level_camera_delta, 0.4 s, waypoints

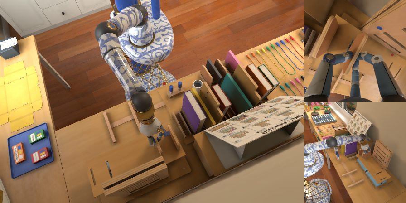R -66 909 229, 12 93 -35, -91 -3 -40, 4, tips 0 -15 145, 6 4 143, -6 4 143. Base. Camera 1129, -8 90 42, 100 9 0

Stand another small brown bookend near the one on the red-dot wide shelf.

R502510502500500500503t500525483i496484493m506484492 B500500500
